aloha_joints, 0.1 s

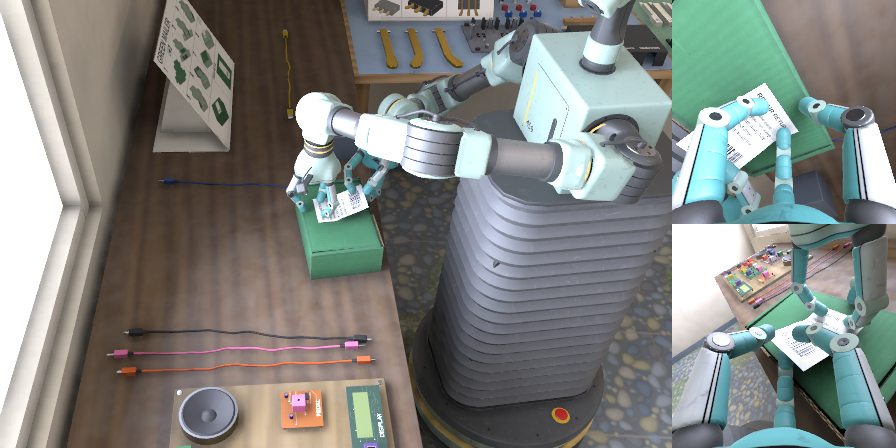R joints 24 37 -37 129 -140 48 -55, 462 -24 912, 50 83 -24, 46 -49 -74, 21, tips 0 -19 146, 16 10 146, -14 11 145. L joints 103 2 -115 69 -95 86 38, 563 -18 888, 2 0 -100, 100 3 2, 37, tips 0 27 147, 22 -14 146, -22 -13 146. Torso joints 304. Base. Camera 720 1084 1892, -13 -71 -69, -99 15 3
[1.794, 0.040, -2.003, 1.210, -1.652, 1.494, 0.670, 0.26, 0.000, 0.027, 0.147, 0.022, -0.014, 0.146, -0.022, -0.013, 0.146, 0.416, 0.649, -0.642, 2.250, -2.439, 0.831, -0.962, 0.15, 0.000, -0.019, 0.146, 0.016, 0.010, 0.146, -0.014, 0.011, 0.145, 0.304, 0.000, 0.000, 0.000]

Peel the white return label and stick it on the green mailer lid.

[1.781, 0.038, -2.010, 1.208, -1.658, 1.485, 0.674, 0.28, 0.000, 0.027, 0.147, 0.024, -0.015, 0.148, -0.025, -0.014, 0.148, 0.345, 0.669, -0.620, 2.329, -2.485, 0.833, -0.933, 0.20, 0.000, -0.019, 0.146, 0.017, 0.010, 0.146, -0.027, 0.013, 0.148, 0.304, 0.000, 0.000, 0.000]
